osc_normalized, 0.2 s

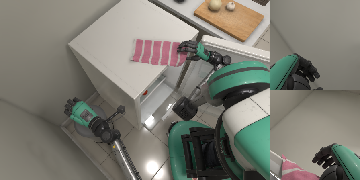R 193 -482 860, 89 -26 -38, 36 -11 93, 53, tips 15 14 124, 21 80 125, 4 84 125, -13 81 122, -27 83 109. L 692 -208 938, 55 -46 -70, -54 45 -71, 20, tips 15 -29 125, 21 -64 125, 4 -64 125, -12 -65 122, -28 -68 109. Camera 425 42 1637, 2 -40 -92, -100 5 -5

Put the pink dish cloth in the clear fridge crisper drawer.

[-0.021, 0.009, 0.066, 0.000, 0.000, 0.000, 0.06, 0.003, 0.025, -0.001, 0.000, -0.026, 0.000, 0.000, -0.020, 0.000, 0.000, -0.014, 0.000, 0.000, -0.016, 0.000, 0.000, 0.000, 0.000, 0.000, 0.000, 0.000, 0.58, 0.000, 0.000, 0.000, 0.000, 0.000, 0.000, 0.000, 0.000, 0.000, 0.000, 0.000, 0.000, 0.000, 0.000, 0.000]
